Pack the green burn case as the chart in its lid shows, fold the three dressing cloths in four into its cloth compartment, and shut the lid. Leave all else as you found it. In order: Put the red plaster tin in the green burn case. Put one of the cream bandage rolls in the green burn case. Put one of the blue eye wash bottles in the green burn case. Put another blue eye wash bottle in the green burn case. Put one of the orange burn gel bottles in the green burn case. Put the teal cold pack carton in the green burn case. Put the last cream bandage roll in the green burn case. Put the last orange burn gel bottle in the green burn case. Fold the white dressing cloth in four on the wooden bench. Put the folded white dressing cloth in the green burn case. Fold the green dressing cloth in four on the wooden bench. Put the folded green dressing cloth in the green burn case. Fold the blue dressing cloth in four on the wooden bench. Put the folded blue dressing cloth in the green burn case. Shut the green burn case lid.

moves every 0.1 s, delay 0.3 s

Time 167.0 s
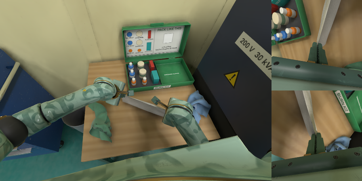C556 R540643314509589545534455583002e572612231 L484643337526587542468549419003e411586273 E489556

R494513485498500501500 L494513485
R495513486498500501500 L494513486
R495513486 L494514486
R494514485498500501500 L494513486
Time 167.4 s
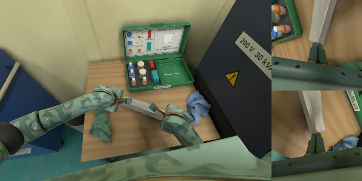C556 R537649308508590542534458584002e574611227 L481649331526588541467548418003e408589268 E489556

R494513485 L494513485499500500500
R494512486498500501500 L494512486
R495513486 L494513486
R495512487 L495512487500500501500
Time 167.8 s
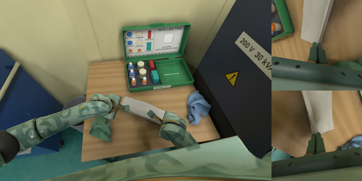C556 R535655302507591540535460585002e575609223 L479655325526588541467548418003e406591264 E489556

R495510488499500500500 L495510488
R496507490 L496507490
R497505491 L496506492
R498504494 L498504494
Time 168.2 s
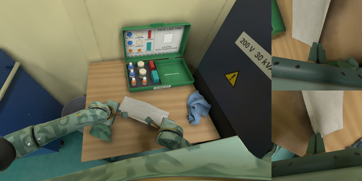C556 R532660296506592538535462586002e576608220 L476660319525588540467547418003e403594259 E489556

R499503497 L499502496
R500501498 L499501498
hold
hold
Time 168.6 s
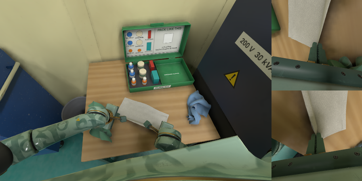C556 R531662293506592538535462586002e576608219 L475662316525588540467547418003e402594257 E489556

hold
R500500499500500500510 L500499500500500500506
R500500499500500500513 L499499499500500500513
R499499498 L499498498
R499498497500501500508 L499498497500500500508
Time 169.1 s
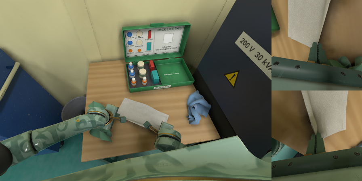C556 R531662293506592538535462586002e576608219 L475662316525588540467547418003e402594256 E489556

R498497496 L499498496
R498497495500500500507 L499498495500500500507
R498498495 L498497495
R498497495 L498497495
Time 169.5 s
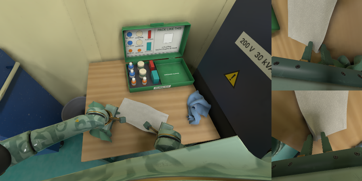C556 R531662292506592538535462586023e575607218 L475662315525588540467547418024e401594256 E489556

R498495496 L498494495
R498492496 L498492494
R499488496 L498488494
R499484496 L498485494
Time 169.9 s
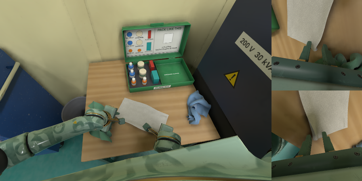C556 R530661290506592538535462586030e575607216 L474661313525588540467547418031e400594254 E489556

R499484497 L498484494
R499485498 L498485495
R499488498 L499489496
R500492499 L499492498
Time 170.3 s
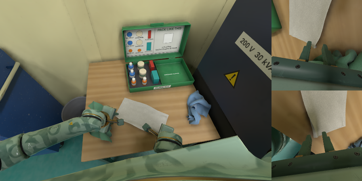C556 R530656288506592538535462586030e574606214 L473656311525588540467547418031e398593253 E489556

hold
R500499500
hold
hold
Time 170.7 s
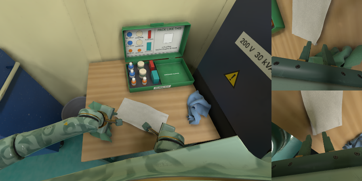C556 R529651288506592538535462586030e572606212 L472651309525588540467547418031e395591253 E489556

R500499501499502501503 L499498499499500500500
R499499502498504502506 L497496498498499500500
R498498503498506503500 L495494498497498500500
R498497504497509505503e487502501 L493492498497498500500
R497496506496512506500 L490490498496497500500
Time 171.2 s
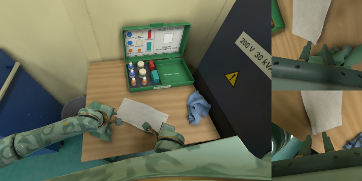C556 R529651288506593537537463585036e570606212 L472651309525589539467546417031e395591253 E489556

R497496506496512506500 L490489497495497501500
R497498504497508504500e490503505 L493492498496498501500
R499499502e508504511 L498497499498499500500
R500499501499502501503e513504512 L499498499
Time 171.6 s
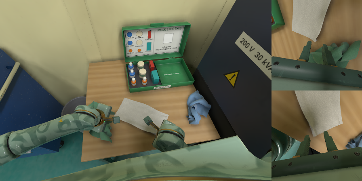C556 R528650290505594533549469582039e565607212 L469648308524590536470542415031e393589253 E489556

R499498503498506503500e499503507 L495494498497498500500
R497497505497510505500 L491491498496497500500
R498498503497507503500e494503506 L493494499497498500500
R499499501499503501500e510504511
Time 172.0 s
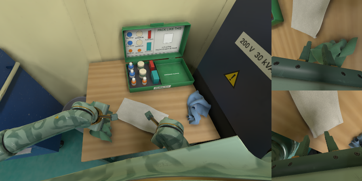C556 R528650291503595530556474578042e565608215 L467646307523591533471539412031e392588254 E489556

R500499501499502501504e513504512 L500497499499500500500
R499498503497507504500 L496493498497498500500
R497497505497510505500 L491491497496497501500
R497498504498507503500e496502506 L493494498
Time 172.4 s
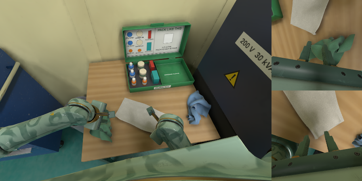C556 R527649292502596526565479573042e564609218 L465643307522593530474535410031e390586254 E489556

Re512503512
R501499501499502501500e513503512 L500498500499499500500
R499498503497507504503e497502506 L495494498497498500500
R496496506496511506504 L490490497495497500500
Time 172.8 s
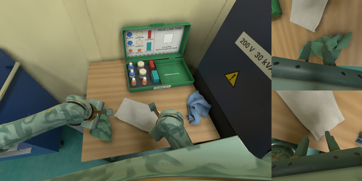C556 R526648294499597523573485567046e562610221 L463641306520594527476532408031e389584255 E489556

R494496508495514507500 L488489497495496501500
R496496507496513506500e483502506 L491490498496496501500
R498498504498507503500e502503510 L495495499498497501500
Re516503512
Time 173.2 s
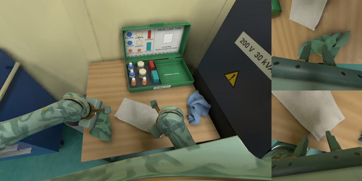C556 R525647295497598520579491560050e562611224 L460639306520595524478528407031e387582255 E489556

R499500501500502500500e514502511 L499499499499499500503
R497499504498508501500e497501508 L496496499498498501500
R493499508496513503500e482501507 L492494499498495502500
R491501510496515502500e480502511 L491493499498494502500
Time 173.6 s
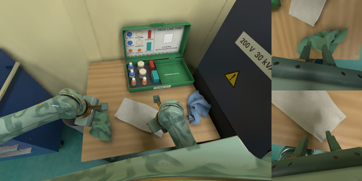C556 R524646297494598517586497551050e560612227 L458636305517596522482525405031e386580256 E489556

R492502510497514501500e488503514 L492494498497495502500
R495501506499508500500e502502513 L496496499
Re514501512
R500500501500502500500e514501511 L499499499500499501500
